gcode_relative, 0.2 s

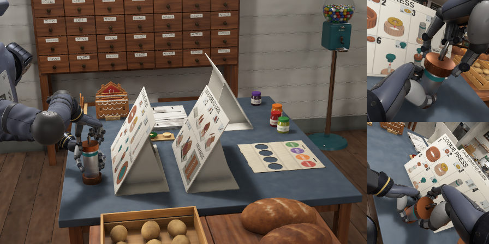R 369 108 969, 0 0 -100, 59 81 0, 59, tips 15 9 124, 24 83 126, 6 84 125, -10 42 56, -22 42 51. L 370 108 879, 41 -71 -57, -90 -42 -11, 47, tips 15 -15 124, 21 -77 126, 4 -77 125, -13 -73 121, -27 -88 110. Camera 958 -1598 1731, -13 92 -36, 99 14 -1

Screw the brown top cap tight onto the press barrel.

T1 G91 G1 X0.6 Y0.0 Z0.8 A0.3 B0.3 C-23.9 S44.1
T2 G91 G1 X0.0 Y0.0 Z0.0 A0.0 B0.0 C0.0 S32.2
T2 M100 (thumb) 1.6 0.1 0.0
